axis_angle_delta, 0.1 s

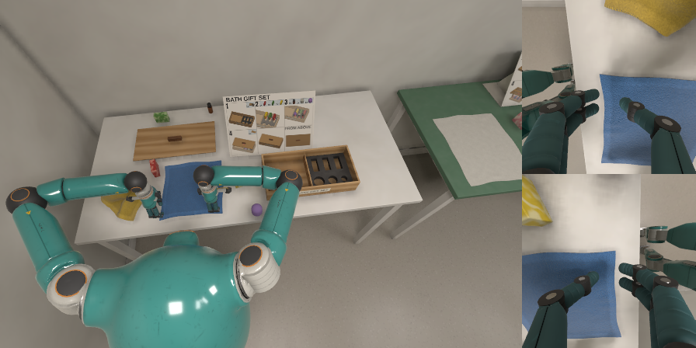R 366 -88 84, 0 0 -100, -100 4 0, 28, tips 0 -23 146, 12 22 147, -12 22 147. L 372 147 83, -1 0 -100, 100 -4 -1, 28, tips 0 24 146, 12 -22 146, -12 -22 146. Base. Camera -106 -244 1101, 50 -5 -86, -12 -99 -2

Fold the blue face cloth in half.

right position: 0.0 0.0 -0.3; rotation: 0.70 -0.35 0.63 0.2; gripper: 2.8; thumb: 0.0 0.0 0.0; index: 0.0 0.0 0.0; middle: 0.0 0.0 0.0
left position: 0.0 0.0 -0.2; rotation: -0.66 -0.56 -0.50 0.1; gripper: 2.9; thumb: 0.0 0.0 0.0; index: 0.0 0.0 0.0; middle: 0.0 0.0 0.0
base: 0.0 0.0 0.0
